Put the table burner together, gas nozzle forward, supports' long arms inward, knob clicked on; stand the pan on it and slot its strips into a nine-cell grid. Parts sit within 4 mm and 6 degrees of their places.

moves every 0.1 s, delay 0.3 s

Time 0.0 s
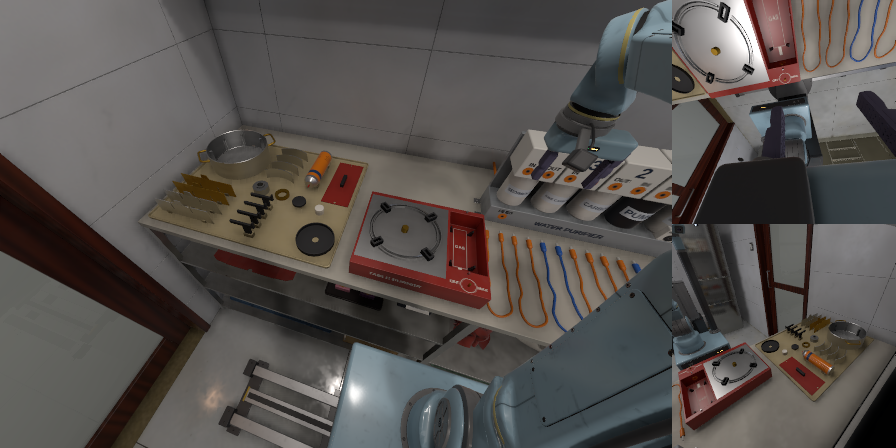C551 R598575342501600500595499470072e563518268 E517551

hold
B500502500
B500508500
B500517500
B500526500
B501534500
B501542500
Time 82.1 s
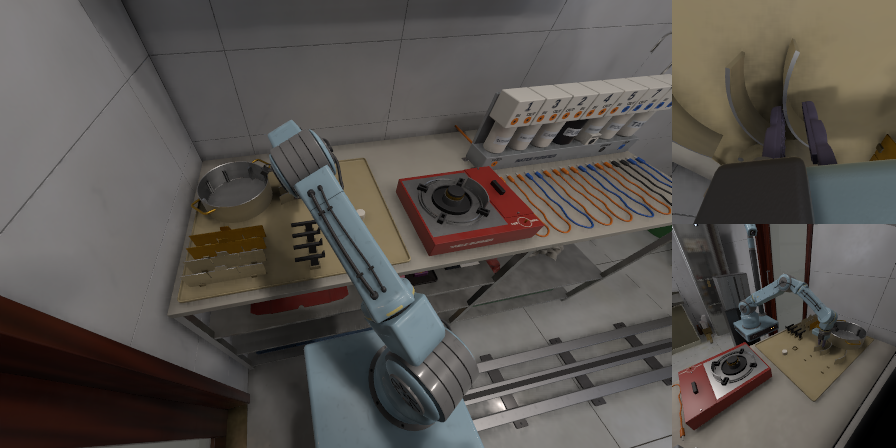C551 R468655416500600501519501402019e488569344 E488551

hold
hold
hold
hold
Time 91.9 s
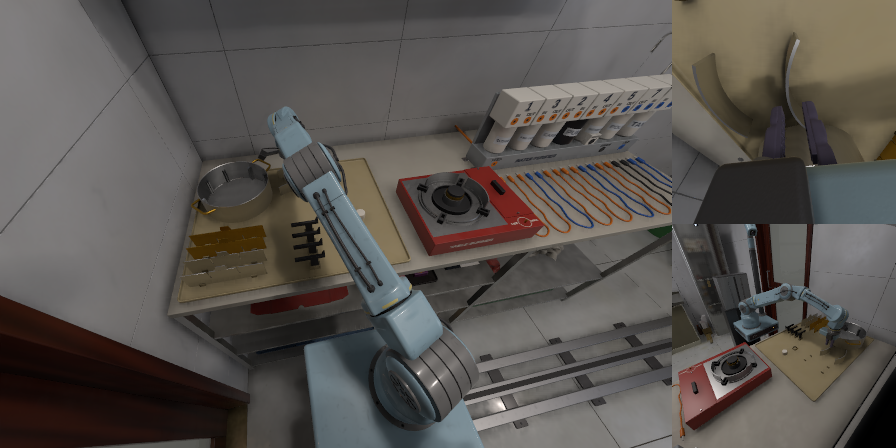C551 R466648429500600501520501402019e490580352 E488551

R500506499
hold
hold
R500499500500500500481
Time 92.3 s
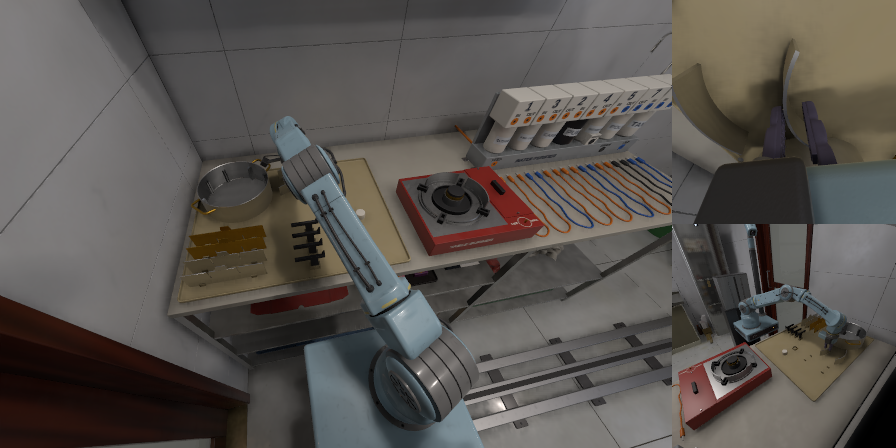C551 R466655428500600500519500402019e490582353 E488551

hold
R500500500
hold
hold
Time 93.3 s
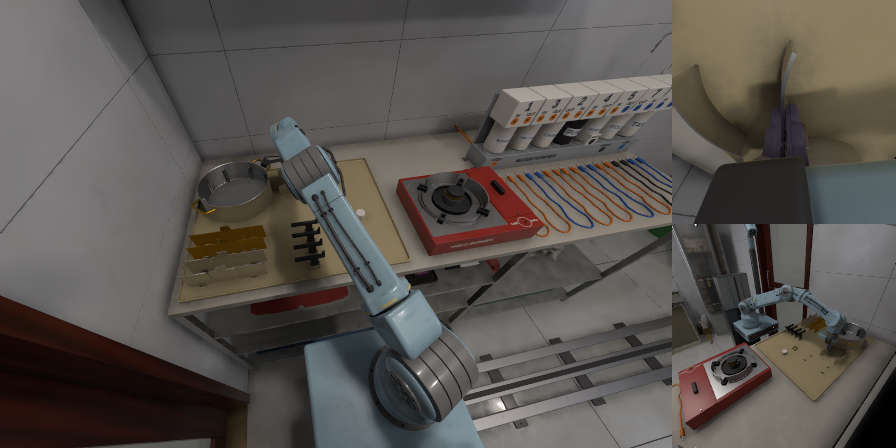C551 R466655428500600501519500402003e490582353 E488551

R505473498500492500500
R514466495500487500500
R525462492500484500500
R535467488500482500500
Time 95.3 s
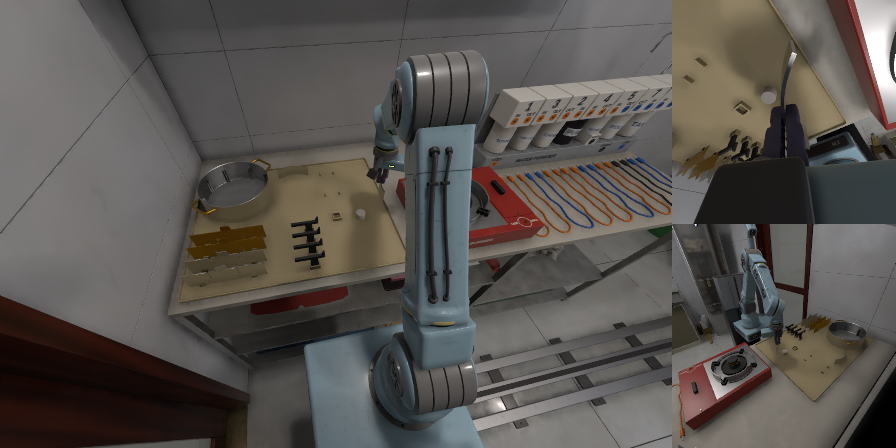C551 R541629402500600501597500477003e534535332 E488551

R547503484500482500500
R540504486500485500500
R530506490500488500500
R515507495500493500500
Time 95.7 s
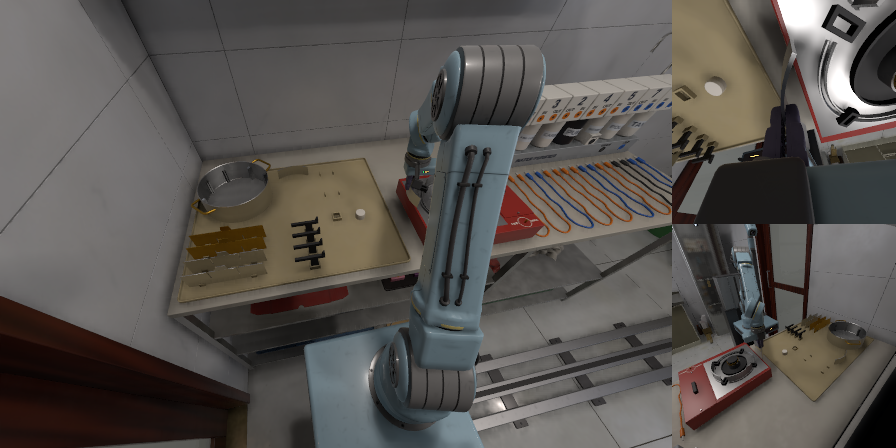C551 R562630394501600501600499505003e546532328 E488551

R506507498
hold
hold
hold
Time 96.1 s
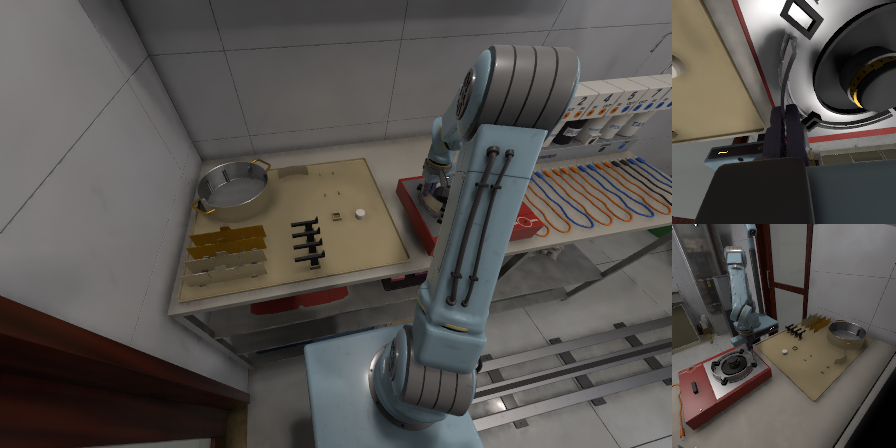C551 R573633390500600501598500520003e553532327 E488551

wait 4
R500503500
R500506501
R500507501
R500506501
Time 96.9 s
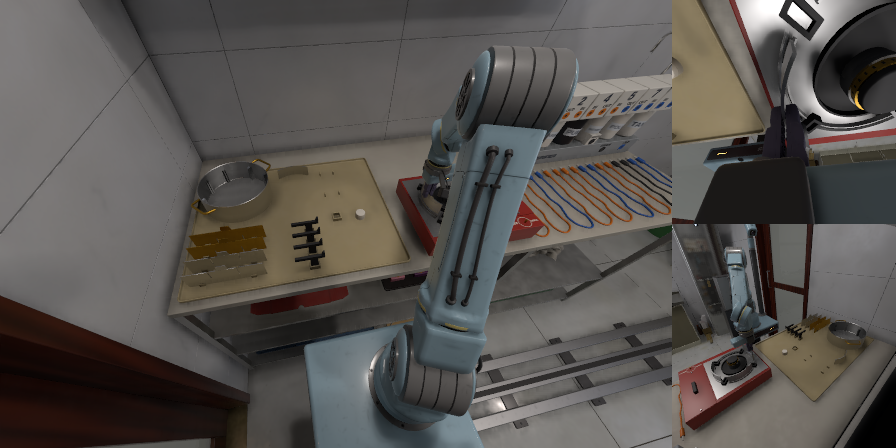C551 R573633390500600501598500520003e553533328 E488551

R500508500
R500509500
R500506500
hold
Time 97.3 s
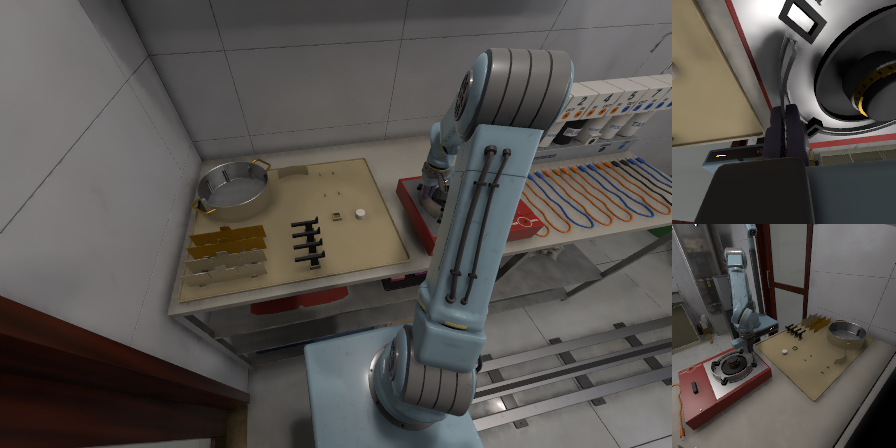C551 R573636391500600501598500520003e554534329 E488551

hold
R500501500500500500510
R500501500500500500508
hold
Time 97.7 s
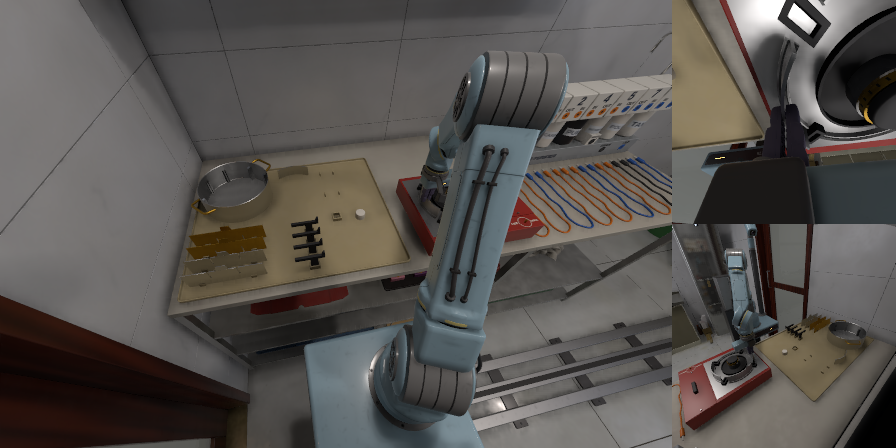C551 R573638391500600501598500520003e554535330 E488551

hold
R499499499
R496497499
R495492499
R498484500
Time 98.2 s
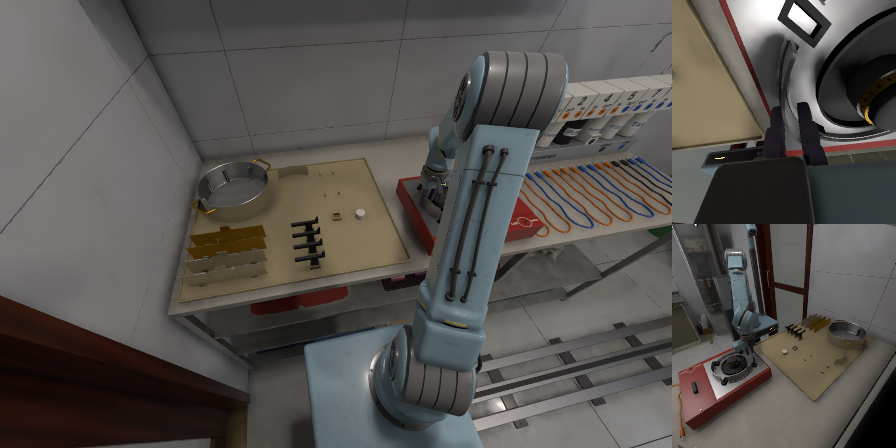C551 R573638391500600500598500520014e554535330 E488551

R495482503500499500505
R485486508501496501500
R472491516502491502500
R461495523502488503500
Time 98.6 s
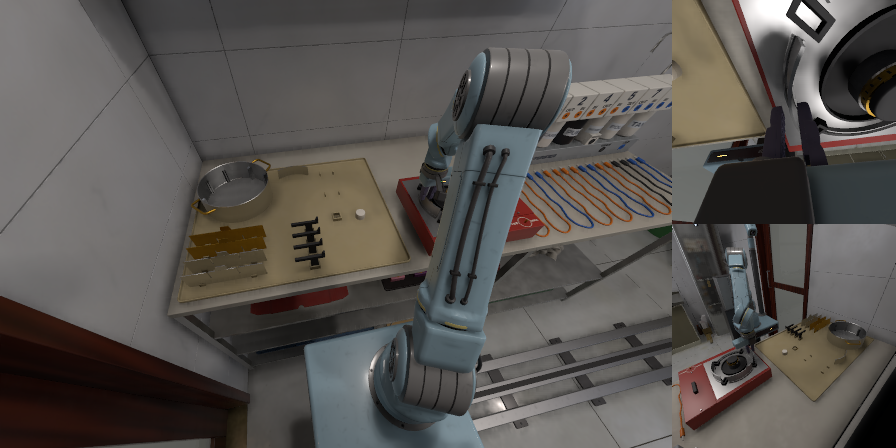C551 R572635390500600501598499520014e553533328 E488551

R453497527502486503500
R450498528503485503500
R451499528504484504500
R451500528504485504500
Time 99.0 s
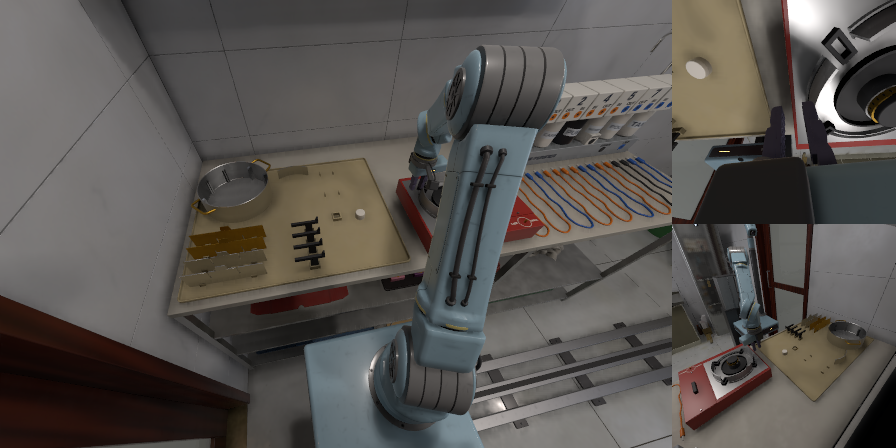C551 R561630397498600503595501531019e550533329 E488551

R451500528504485503500
R450499528504485503500
R452500528505485503500
R452500528505485503500
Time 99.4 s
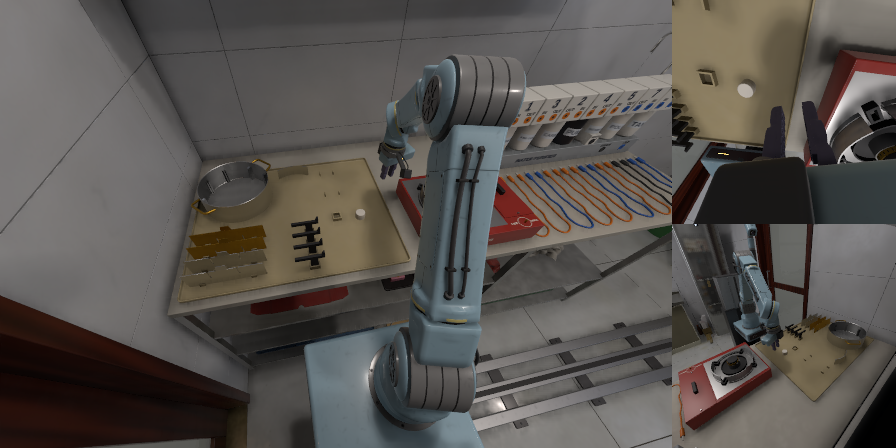C551 R539630409492599506585504552019e545537335 E488551

R450500528505485503500
R451500528505485503500
R451501529506485502500
R451502528506486502500
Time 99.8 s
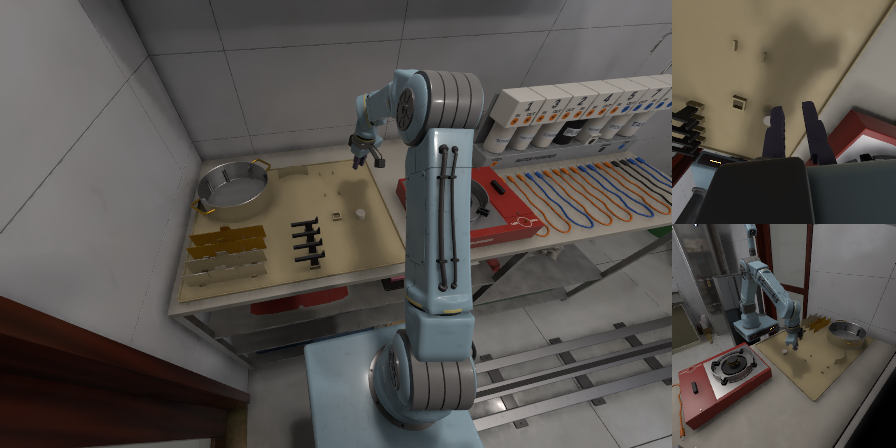C551 R518629422486598510571503571019e539545344 E488551

R451505528506486502500
R452508528506485502500
R453515527506485502500
R456522525507486502500
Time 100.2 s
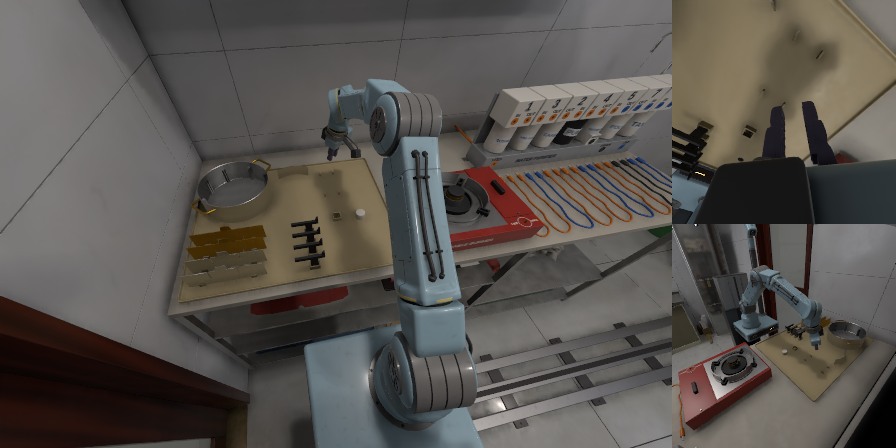C551 R496630435480597514553499585019e530556353 E488551

R466528520507488502500
R479530513505490501500
R491524507504493501500
R497515502
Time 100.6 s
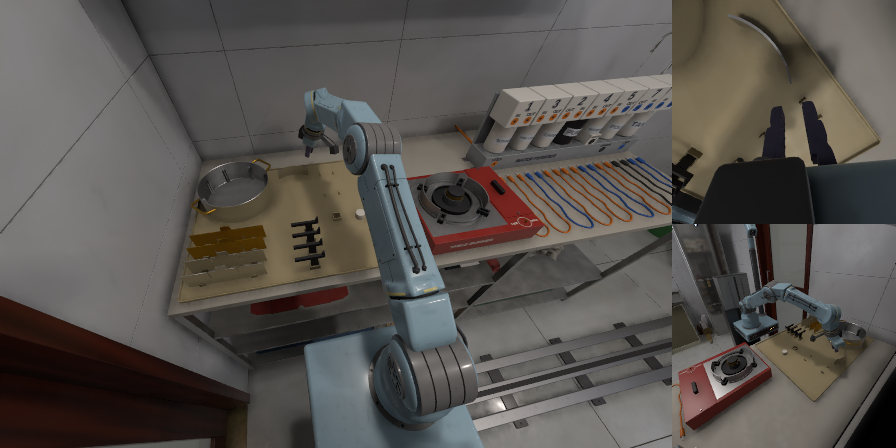C551 R476636446474595517533492594019e519575362 E488551

R501507500
R501502500500500500500
R500501500
hold
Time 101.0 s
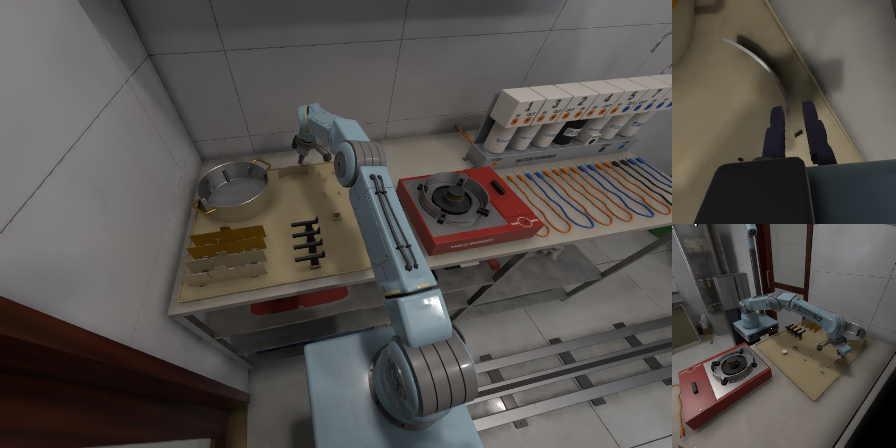C551 R470646450471594520523487596019e516585365 E488551

hold
hold
R501507500
R501515500
R501517501
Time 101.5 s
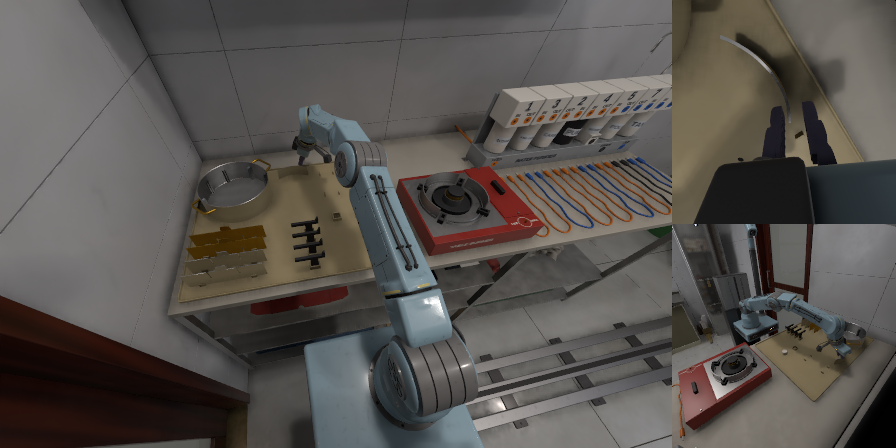C551 R470647450471594520523487596019e516585365 E488551

R500514502
R500509502
R500505501
hold
